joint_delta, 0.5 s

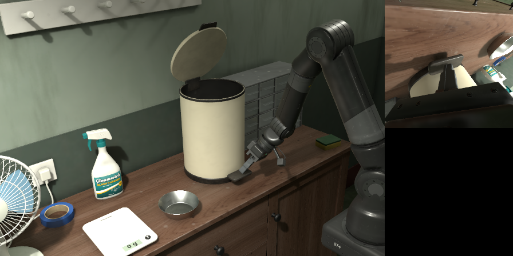R joints 70 21 -24 136 94 37 -105, 142 -468 62, 47 -40 -79, 86 39 32, 0. Camera 1051 482 842, -53 -74 -42, -80 60 -5

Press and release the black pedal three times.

R496488498497477496525500
